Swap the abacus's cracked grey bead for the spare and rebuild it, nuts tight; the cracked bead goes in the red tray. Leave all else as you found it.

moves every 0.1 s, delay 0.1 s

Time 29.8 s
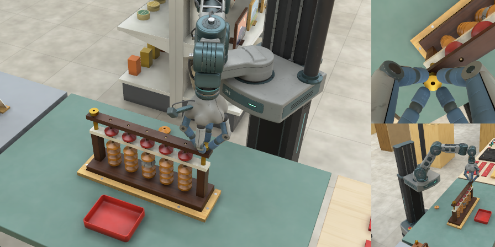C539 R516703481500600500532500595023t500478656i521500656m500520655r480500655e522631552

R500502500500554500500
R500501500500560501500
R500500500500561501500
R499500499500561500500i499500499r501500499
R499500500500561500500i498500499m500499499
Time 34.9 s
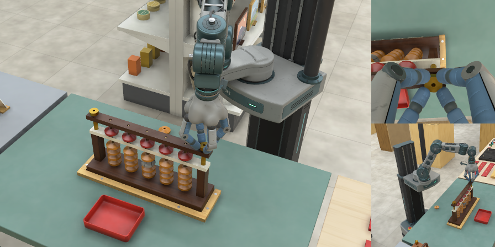C539 R516703481500600501538501407021t500481656i520500656m500521656r480500655e524628552

R500499499500439500500t500510496i487499494r511499495
R501499499500439500500i487499494m500486493r511499495
R501499500500439500500i487499494r511499495
R501499500500439500500t500510495i487498493r511498495
R501499500500439500500i487498494r511498495
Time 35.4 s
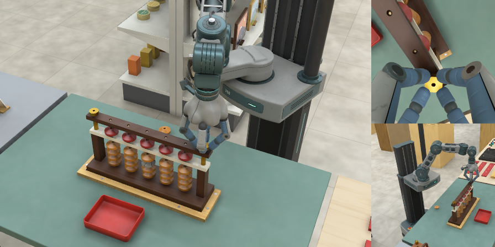C539 R516703481500600500600500493021t500481657i520500656m500521656r480500655e523629552

R501499500500439500500i487498494r511498495e498504501
R501499500500439500500i487498493r511498494
R501499500500439500500i487498493r511498494
R501499500500448500500i487498493r511498494
R500499501500471500500i487498493r511498495
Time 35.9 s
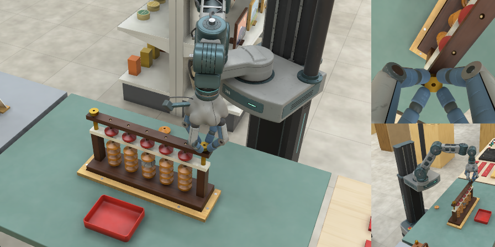C539 R516703481499600500550500586021t500481656i520500656m500521656r480500655e523630552

Ri487498493r511498495
Ri487498494r511498495
Ri487498494r511498495
R501499501500502500500t500506497i492498496m500491496r507499497
R501499501500505500500t500501499i499500499m500499499r501500499
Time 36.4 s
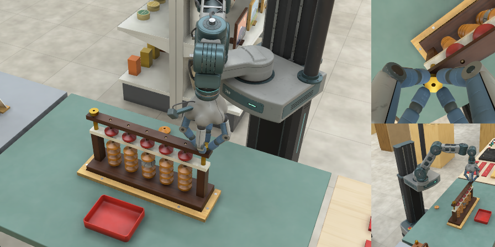C539 R516703481499600500527500596021t500481656i520500656m500521656r480500655e522630552

R500499501500515500500t500498500i502500500m500502500r498500500
R500500500500536500500t500498500i502500500m500503500r498500500
R500500500500553500500m500502500r498500500
R500500500500559500500m500501500
R500500500500559500500m500499500e500501500
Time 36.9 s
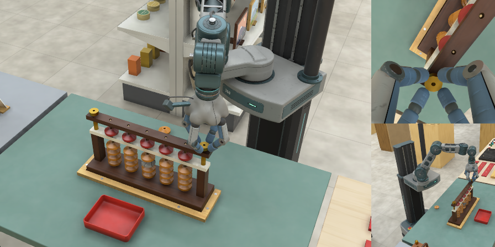C539 R516703481500600500568500573026t500478657i523500656m500523656r478500655e523630552

R500500500500560500500m500499500r501500500
R500500500500560500500i499500500r502500500
R500500500500560500500
R500500500500559500500i498500500r502500500
R500500500500560500500
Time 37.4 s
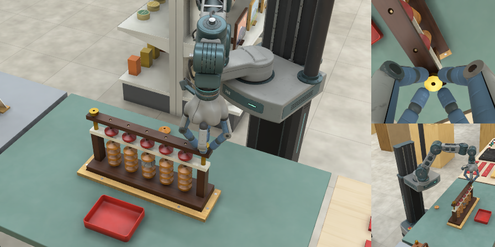C539 R516703481500600500596500473026t500478657i523500656m500523656r478500655e523629552

R501500500500560500500
R500500500500560500500
R500500500500559500500i499500499e499501500
R500500500500560500500r502500499
R500500501500560500500
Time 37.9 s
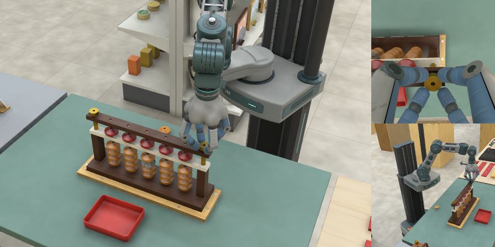C539 R516703481500600500521500402026t500477657i522500656m500523656r479500655e524628552

R501500500500560500500t500501499i498500499
R500500500500559500500r502500499
R500500500499559500500i499500500
R500500500499560500500r503500499
R500500500500560500500
